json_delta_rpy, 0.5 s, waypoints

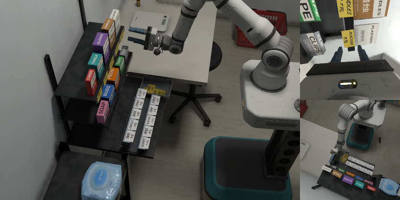R 705 -170 306, 99 -10 14, -14 2 99, 48. Camera 487 1201 1446, 6 -65 -76, -100 -9 0

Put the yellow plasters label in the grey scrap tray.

{"arm": {"position": {"x": 32.1, "y": -2.9, "z": 3.5}}}
